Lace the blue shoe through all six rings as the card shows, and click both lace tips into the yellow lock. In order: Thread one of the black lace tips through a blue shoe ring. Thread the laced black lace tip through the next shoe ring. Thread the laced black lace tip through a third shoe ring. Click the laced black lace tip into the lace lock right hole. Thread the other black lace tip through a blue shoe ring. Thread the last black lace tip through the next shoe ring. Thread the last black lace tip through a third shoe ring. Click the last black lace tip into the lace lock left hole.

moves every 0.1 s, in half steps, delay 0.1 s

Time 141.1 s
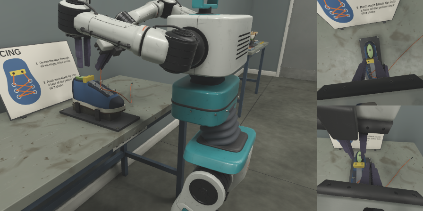C522 R435559514450572547567499574006e508496545 L419557506493600504552500586028e441505432

R519466574511548504500 L446496456501500502500e490496464
R520466575511550504500e498480476 L448492455
R519466574511550504500e501468467 L448488455
R517466575511550504500e503464461 L451486455
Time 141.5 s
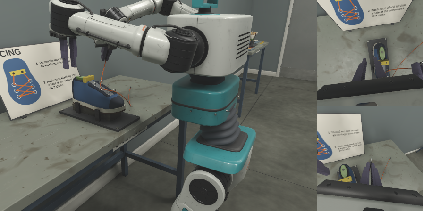C522 R439552530469567567589497545006e508493542 L408556496493600505552500586028e439505425

R517466575510550505500e501470462 L452484457
R517468572510548505500e496488471 L453484458
R516468568510544505500 L457484463
R513476555508536503500 L465486469
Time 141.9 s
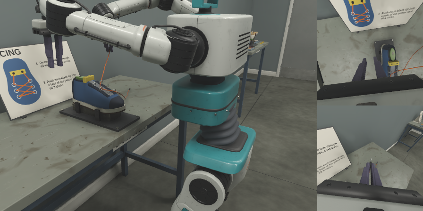C522 R442545546494561579600498509006e508487534 L397553486493600505552500586028e438505420

R511482543507526502500 L473490475
R506486529506518500500 L481494482
R503492519504510502500 L488496489
R502498509503504500500
